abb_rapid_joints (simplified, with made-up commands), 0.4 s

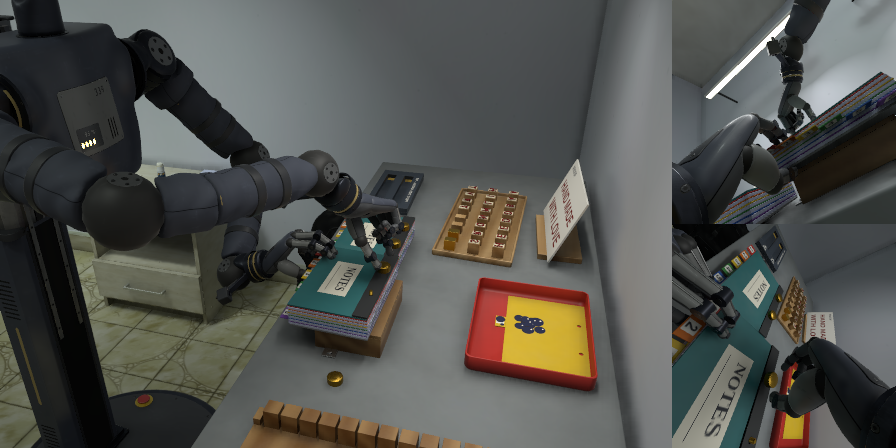R joints 79 13 -92 78 65 -42 -14, 617 89 903, 42 -7 -91, 17 99 1, 22, tips 15 21 124, 15 73 126, 6 43 74, -10 40 66, -21 39 59. L joints 29 33 -90 93 -87 -90 119, 501 117 848, 98 3 -19, -19 -1 -98, 35, tips 15 -23 124, 23 -73 125, 6 -73 124, -11 -43 56, -22 -42 51. Torso joints 685. Base. Camera 854 -807 1433, -30 84 -45, 94 33 -2
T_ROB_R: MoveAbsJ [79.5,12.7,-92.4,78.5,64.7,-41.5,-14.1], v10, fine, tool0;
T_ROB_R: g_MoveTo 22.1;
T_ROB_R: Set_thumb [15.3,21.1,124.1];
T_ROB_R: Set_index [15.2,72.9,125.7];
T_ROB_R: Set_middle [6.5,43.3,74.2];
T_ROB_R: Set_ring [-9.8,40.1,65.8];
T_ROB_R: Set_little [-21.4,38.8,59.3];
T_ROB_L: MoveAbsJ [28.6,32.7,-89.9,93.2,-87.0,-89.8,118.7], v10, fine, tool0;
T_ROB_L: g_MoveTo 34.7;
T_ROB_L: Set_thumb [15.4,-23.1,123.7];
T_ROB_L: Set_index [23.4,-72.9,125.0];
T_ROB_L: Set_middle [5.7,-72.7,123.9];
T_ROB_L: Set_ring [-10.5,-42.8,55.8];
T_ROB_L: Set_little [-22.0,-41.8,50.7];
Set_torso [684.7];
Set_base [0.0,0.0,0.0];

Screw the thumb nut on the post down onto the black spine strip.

T_ROB_R: MoveAbsJ [78.3,17.3,-98.1,87.3,41.8,-30.2,-12.1], v100, fine, tool0;
T_ROB_R: g_MoveTo 22.6;
T_ROB_R: Set_thumb [15.7,20.4,124.5];
T_ROB_R: Set_index [15.1,72.9,125.7];
T_ROB_R: Set_middle [6.4,43.5,73.8];
T_ROB_R: Set_ring [-9.8,40.0,65.8];
T_ROB_R: Set_little [-21.2,38.8,59.4];
T_ROB_L: MoveAbsJ [28.7,32.7,-89.8,93.6,-86.4,-89.4,118.6], v10, fine, tool0;
T_ROB_L: g_MoveTo 19.6;
T_ROB_L: Set_thumb [22.1,-72.8,95.9];
T_ROB_L: Set_index [20.9,-46.9,117.0];
T_ROB_L: Set_middle [5.6,-50.4,115.7];
T_ROB_L: Set_ring [-10.7,-42.9,55.7];
T_ROB_L: Set_little [-21.3,-40.9,51.2];
Set_base [-0.1,0.0,0.0];
